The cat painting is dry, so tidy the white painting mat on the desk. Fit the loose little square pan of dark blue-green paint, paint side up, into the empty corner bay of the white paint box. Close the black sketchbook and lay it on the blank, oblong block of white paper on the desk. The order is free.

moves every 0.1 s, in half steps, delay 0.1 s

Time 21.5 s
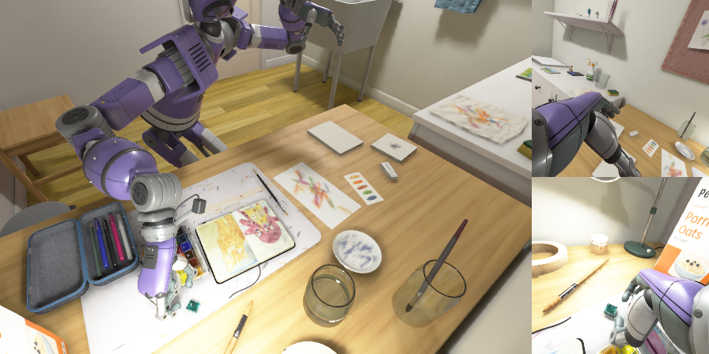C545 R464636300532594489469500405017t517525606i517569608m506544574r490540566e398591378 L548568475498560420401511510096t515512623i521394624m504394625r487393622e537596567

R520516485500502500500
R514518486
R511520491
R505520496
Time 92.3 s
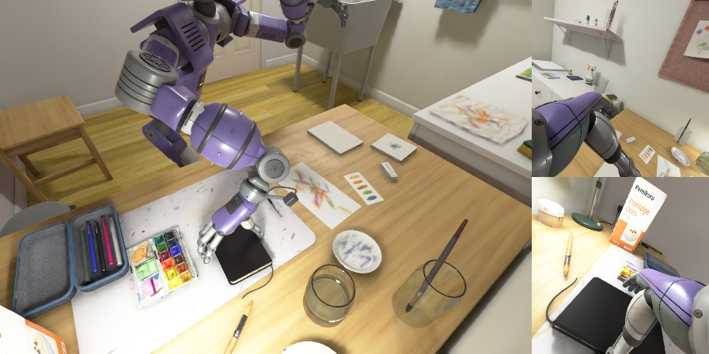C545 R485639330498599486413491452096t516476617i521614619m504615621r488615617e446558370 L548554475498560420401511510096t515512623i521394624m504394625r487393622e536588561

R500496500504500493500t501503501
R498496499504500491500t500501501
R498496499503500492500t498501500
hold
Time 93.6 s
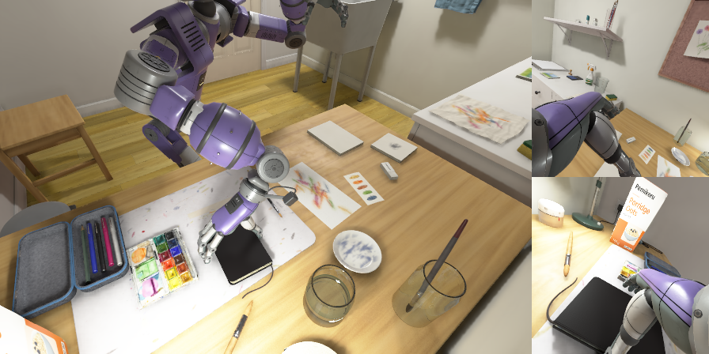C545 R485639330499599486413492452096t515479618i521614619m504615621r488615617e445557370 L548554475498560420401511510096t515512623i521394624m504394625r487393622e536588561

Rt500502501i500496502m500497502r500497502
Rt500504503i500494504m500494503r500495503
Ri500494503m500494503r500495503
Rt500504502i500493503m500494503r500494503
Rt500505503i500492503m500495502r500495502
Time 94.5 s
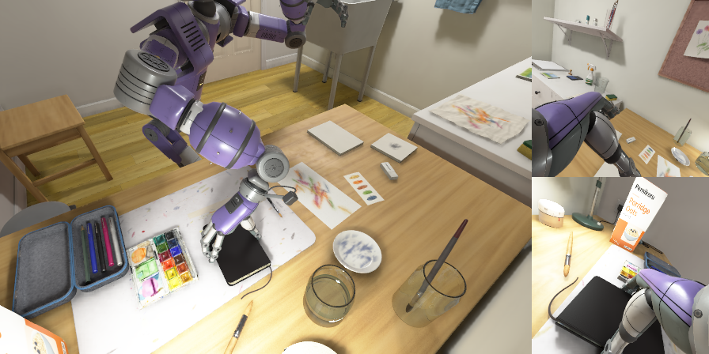C545 R485639330499599486413492452096t515483621i521604625m504603625r488604621e445557370 L548554475498560420401511510096t515512623i521394624m504394625r487393622e536588561

Rm500495500r500494500
Rt500499500m500495500r500494500
Rm500495500r500494500
Rm500495500r500499500
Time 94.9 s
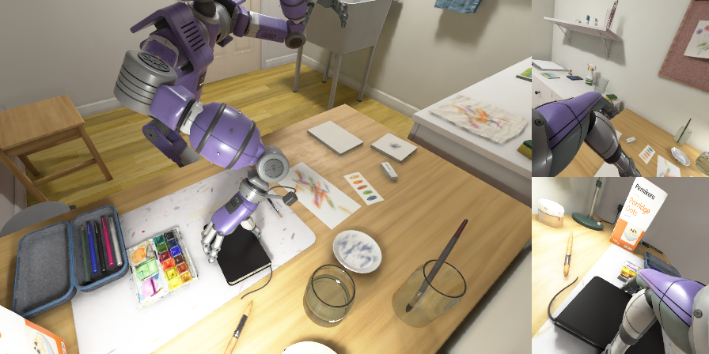C545 R485639330499599486413492452096t515482620i521604625m504597625r488597621e445557370 L548554475498560420401511510096t515512623i521394624m504394625r487393622e536588561

Rm500495500
Rt500502501i500498501m500499500r500499500
Rt500504501i500497501
hold
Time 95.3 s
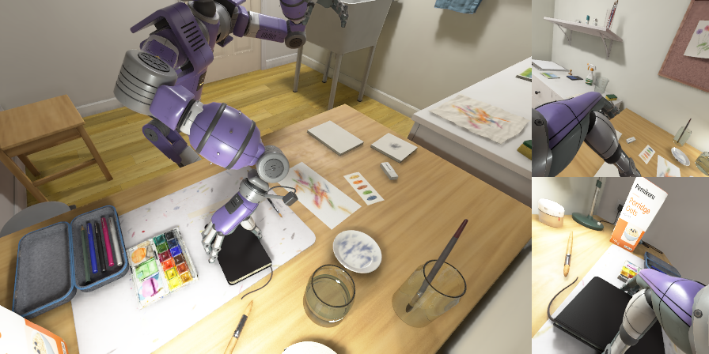C545 R485639330499599486413492452096t515481620i521603625m504593625r488595621e445557370 L548554475498560420401511510096t515512623i521394624m504394625r487393622e536588561

Rt499503501
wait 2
Rt499505502i500497501m500497500r500498501
R498502499501500498500t499509502i500495501m500496500r500497501
Rt499509502
Ri500495501m500495500r500498500
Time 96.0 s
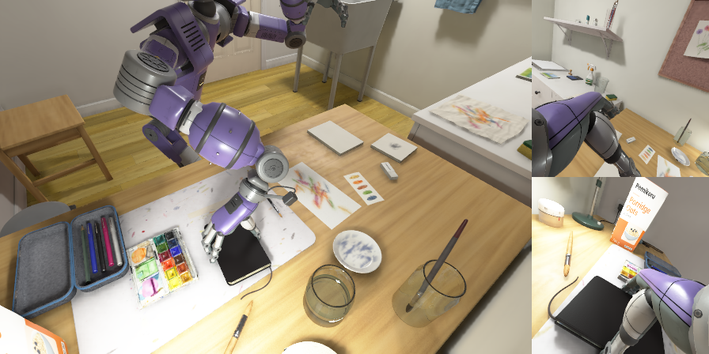C545 R485639330500599486413493452096t516485621i521601626m504594625r488596622e445557370 L548554475498560420401511510096t515512623i521394624m504394625r487393622e536588561

Rr500497500
Rt498506501
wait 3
R500498500
R500494500t497505501
R500490500
R500488500
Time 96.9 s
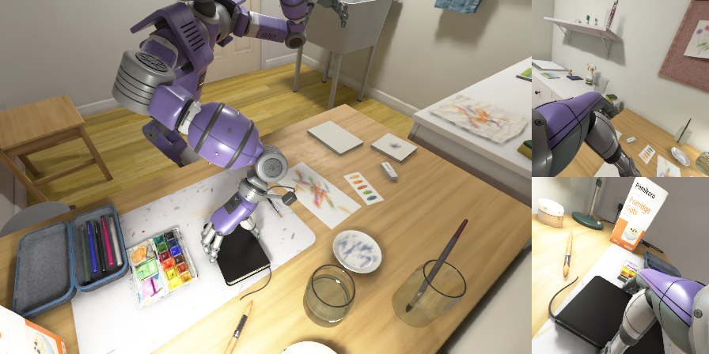C545 R484638330500599487413493452096t515485621i521601625m504594625r487596621e444557370 L548554475498560420401511510096t515512623i521394624m504394625r487393622e536588561

R500486500
R500486500
R502484501
R502484501
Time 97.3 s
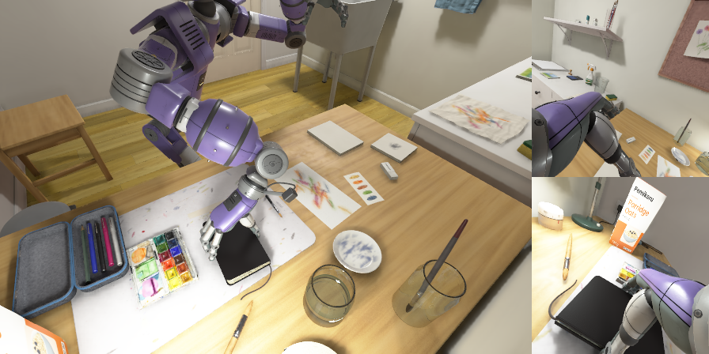C545 R484636330500599487413493452096t515485621i521601625m504594625r487596621e444557370 L548554475498560420401511510096t515512623i521394624m504394625r487393622e536588561

hold
hold
hold
R502500501500492500500
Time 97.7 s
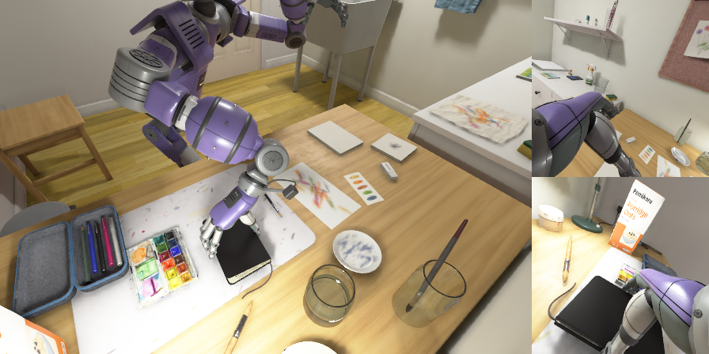C545 R485634330500599486413493452096t515485621i521601625m504594625r487596621e443556370 L548554475498560420401511510096t515512623i521394624m504394625r487393622e536588561

R505504503500484500500
R510508507500478500500t497505501i500495502m501495500r501496501
R512512508500476500500
R515514510500468500500
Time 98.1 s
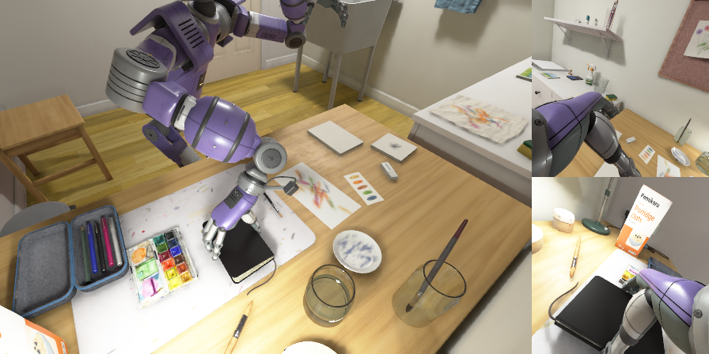C545 R486635331501599486420493440096t515485621i521602626m504594625r488596622e441556369 L548554475498560420401511510096t515512623i521394624m504394625r487393622e536588561

R517514511500464500500r500497500
R517510511500462500500
R513508509501462498500
R510504507501462498500
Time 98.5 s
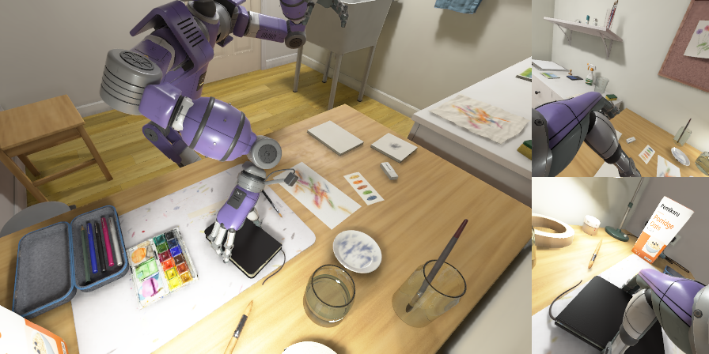C545 R489638333504599487436493424096t515485621i521602626m504594625r488596621e439557369 L548554475498560420401511510096t515512623i521394624m504394625r487393622e536588561

R508502503500462500500
R507500497500462500500
R507500493500462500500
R507500490500462500500t499504501i499493501
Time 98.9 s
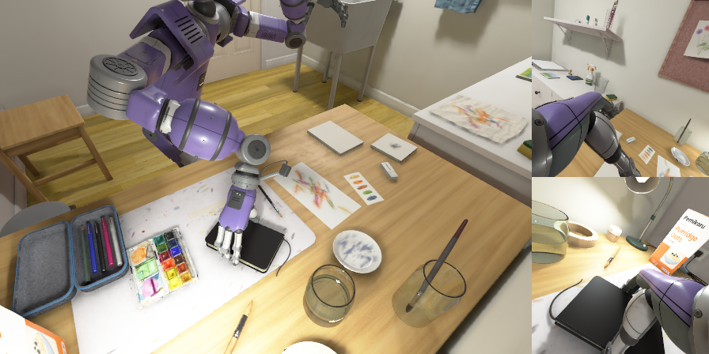C545 R491638333508599489462493408096t514485621i521602626m504594625r488596621e429560369 L548554475498560420401511510096t515512623i521394624m504394625r487393622e536588561

R509500489500462500500
R511500488500460500500
R511500483500462500500t499505501i500496501r500496501
R511500483500462500500
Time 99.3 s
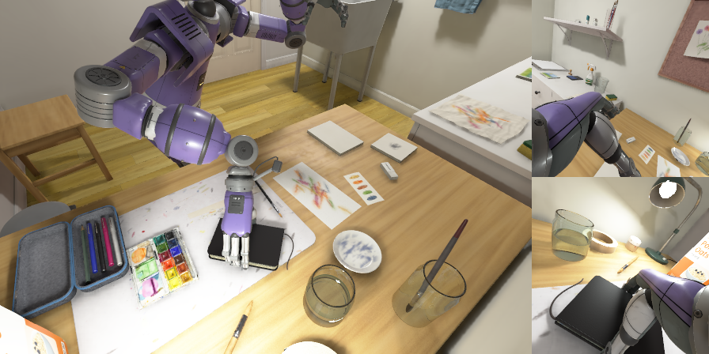C545 R494638330510599492489493401096t515485621i521600625m504594625r488596622e421566369 L548554475498560420401511510096t515512623i521394624m504394625r487393622e536588561

R512498482500462500500
R514498483500460500500
R514500483500462500500i500495502r501498500
R511500483501462498500
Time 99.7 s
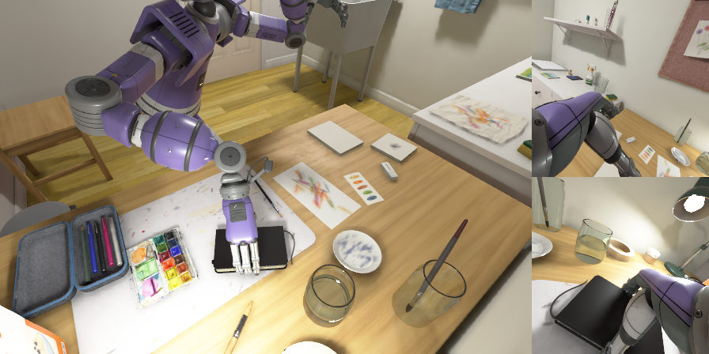C545 R496638327512599495513493401096t515485621i521601625m504594625r488596622e416570370 L548554475498560420401511510096t515512623i521394624m504394625r487393622e536588561

R511500483501462498500
R510500485500460500500
R511500488500462500500
R509498489500468500500e494498501
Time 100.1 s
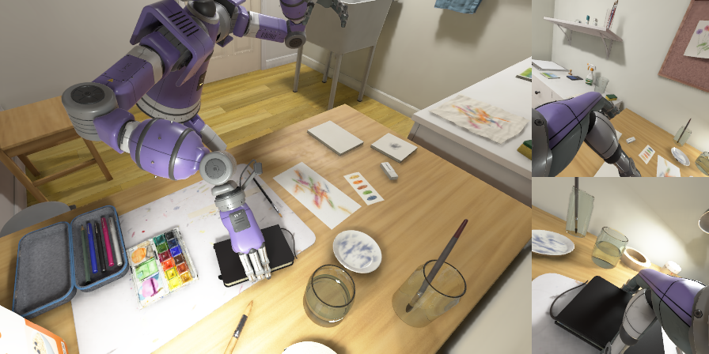C545 R498638324513599498539493408096t515485621i521602626m504594625r488596622e413574372 L548554475498560420401511510096t515512623i521394624m504394625r487393622e536588561

R507498490498472499500
R504500493500476500500
R502502497500480500500
R501500498500488500500
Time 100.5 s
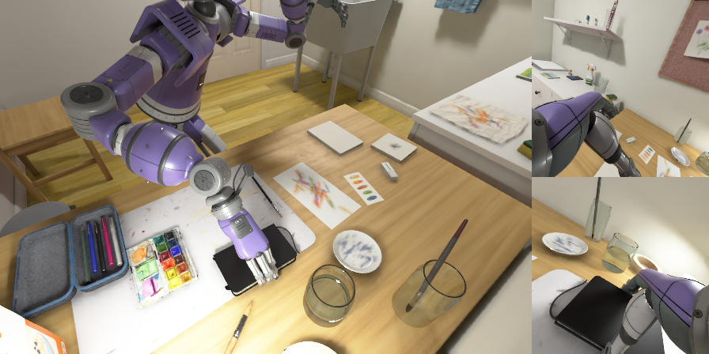C545 R500638323514599501558493419096t515485621i521602626m504594625r488596622e412574372 L548554475498560420401511510096t515512623i521394624m504394625r487393622e536588561

R500502500
hold
hold
hold
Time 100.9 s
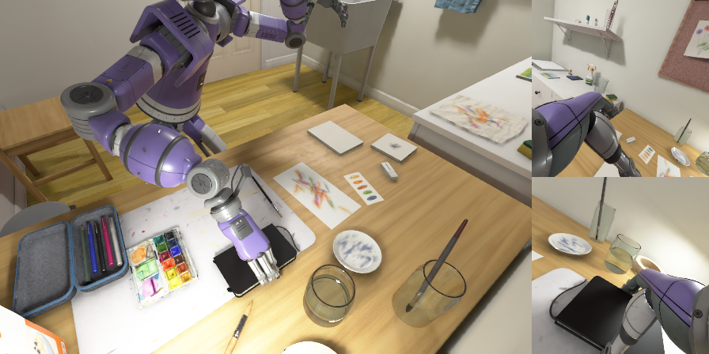C545 R500638323514599501559493420096t515485621i521602626m504594625r488596622e412574372 L548554475498560420401511510096t515512623i521394624m504394625r487393622e536588561

R500500500502500504500t499502501i500497501m500498500r500499500
R501498498504500505500t500501500i500501500m500499500r500500501
Rt500499499m500501500r500501500
R501500498503500502500t500499499i500501500m500502500r500502500
R500502500501502503500t500498499i500502499m500503500r500502500
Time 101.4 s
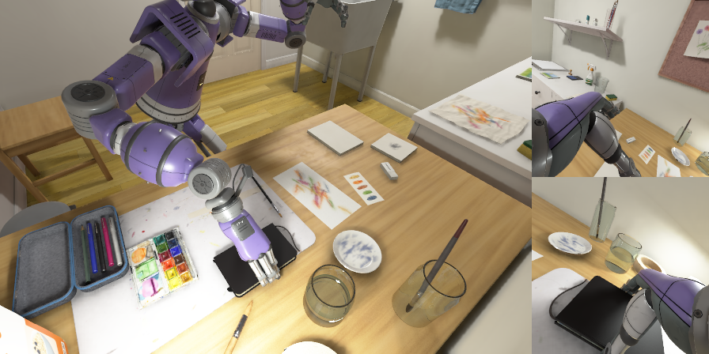C545 R500638323512599503559495420096t516483620i521603625m504595625r488597622e413573371 L548554475498560420401511510096t515512623i521394624m504394625r487393622e536588561

R501502498501502503500t500498499i500503499m500503500r500503500
R503504499t500493496i500511494m500512499r500512498
R501504498499502502500t500492496i500511494m500518495r500518494
R500504500t497495497i500507495m500516494r500512495
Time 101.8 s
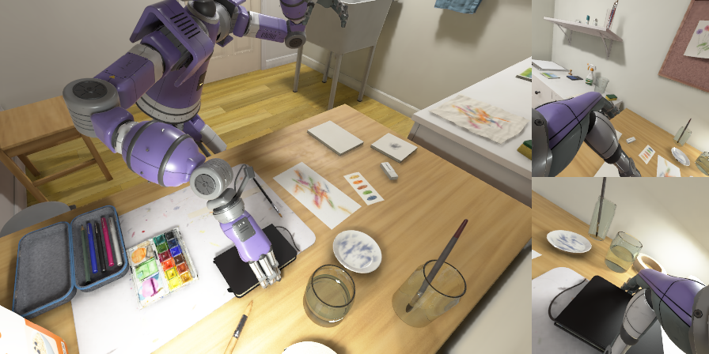C545 R500639322510599504559497419096t515479618i521608623m504601625r488603622e415572371 L548554475498560420401511510096t515512623i521394624m504394625r487393622e536588561

R502504501497502501500t500500499i500506496r500507496
R503504499496500499500t501503501i500503497
Rt502503502
R500502500498500499500t496502501
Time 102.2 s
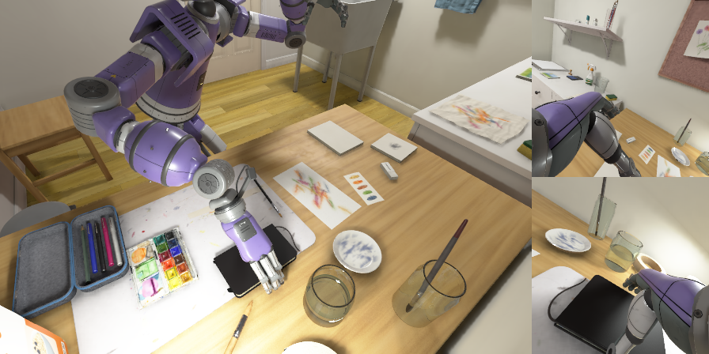C545 R501640322510600501558495419096t515476616i521616619m504617619r488617616e415571371 L548554475498560420401511510096t515512623i521394624m504394625r487393622e536588561

Rt500501501
Rt502500500
hold
Rt501503501i500497502m500497502r500497502
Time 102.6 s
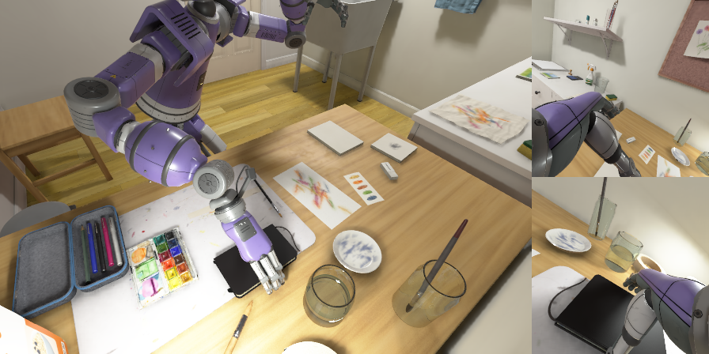C545 R501640322510599501558495419096t515477617i521616618m504617619r488617616e415571371 L548554475498560420401511510096t515512623i521394624m504394625r487393622e536588561

Rt499505503i500495503m500495503r500495503
Rt499505503i500494503m500495503r500495503
Ri500495503m500495503r500495503
Ri500496503m500495503r500495503
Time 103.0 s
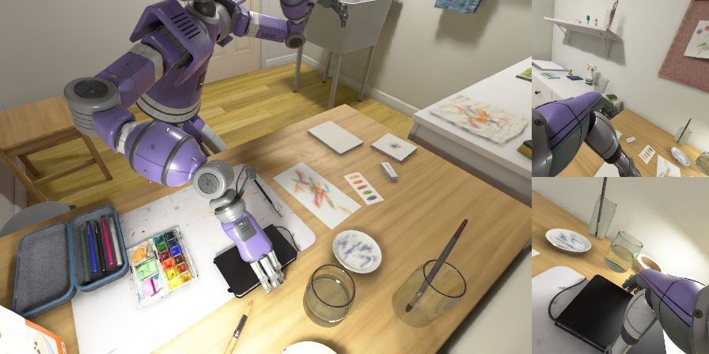C545 R501640322510599501558495419096t515479619i521611621m504612622r488612618e415571371 L548554475498560420401511510096t515512623i521394624m504394625r487393622e536588561

Rt500508504i500496503m500495503r500495502
Ri500494502m500495501r499494501
Ri500494502m500494500r499495500
Rt500504501i500499500r500494500
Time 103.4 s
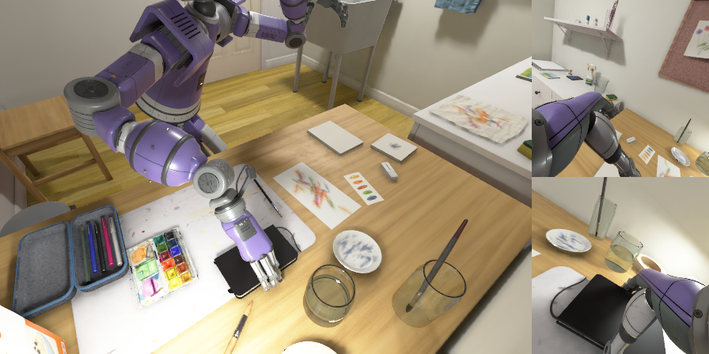C545 R501639322510599501558495419096t515480620i521606624m504606625r488606621e415571371 L548554475498560420401511510096t515512623i521394624m504394625r487393622e536588561

R498504499m500494500r500494500
Ri500501500m500494500r500494500
Rm500494500r500494500
Rm500494501r500494500
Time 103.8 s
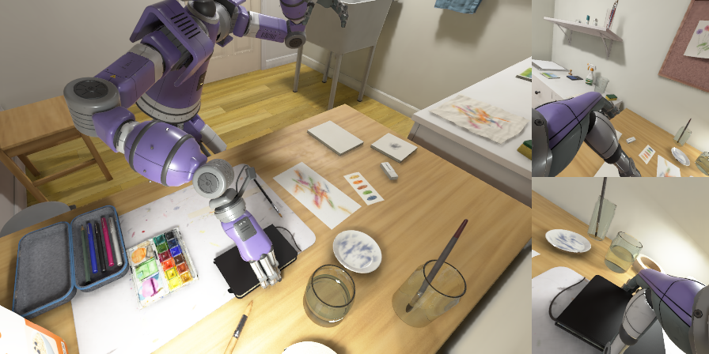C545 R501639322510599501558495419096t516481620i521605625m504598625r487598621e415571371 L548554475498560420401511510096t515512623i521394624m504394625r487393622e536588561

Ri500499500m500499500r500499500
Rt499505501i500498500
hold
hold
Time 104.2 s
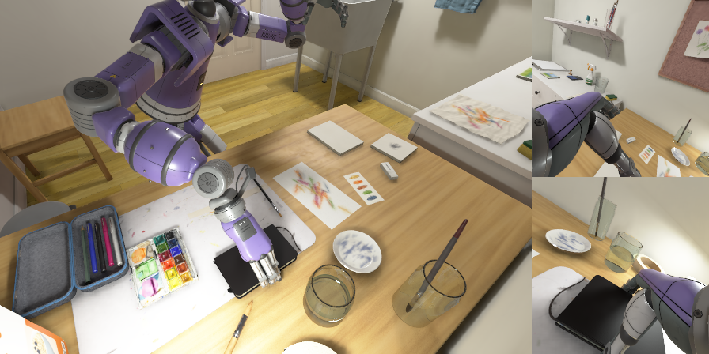C545 R501639322510599501558495419096t516482620i521604625m504596625r487596621e415571371 L548554475498560420401511510096t515512623i521394624m504394625r487393622e536588561

Rr500499501
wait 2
R500504500502500501500
R500504500503500502500r500501500
R499506497505500503500
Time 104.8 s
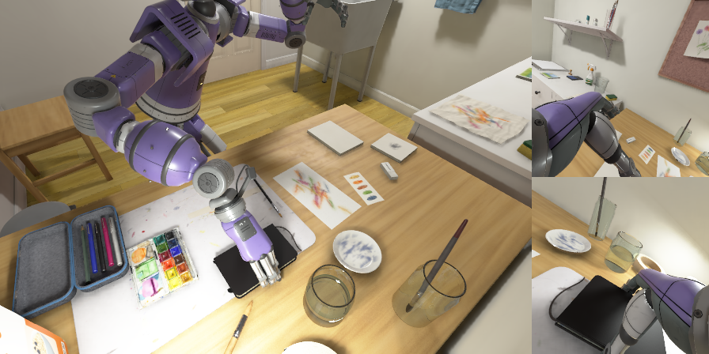C545 R501639322510600502558496418096t516483620i521604625m504596625r487596622e416571371 L548554475498560420401511510096t515512623i521394624m504394625r487393622e536588561

R498506499505500503500
hold
hold
R500508500502500504500
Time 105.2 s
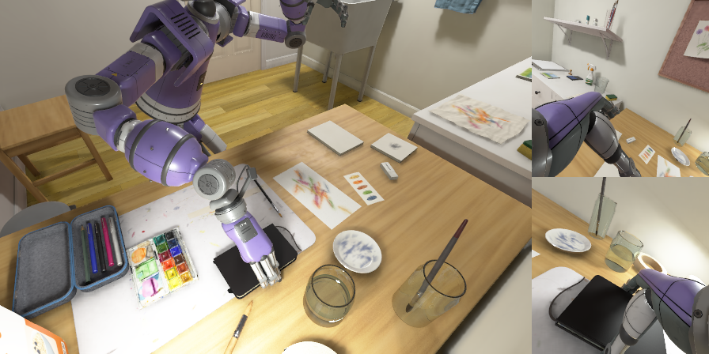C545 R501639322509600503558498418096t515483620i521604625m504597625r487597622e416570370 L548554475498560420401511510096t515512623i521394624m504394625r487393622e536588561

R500508500504500505500
R498510499507500504500
R497512501507500504500
hold
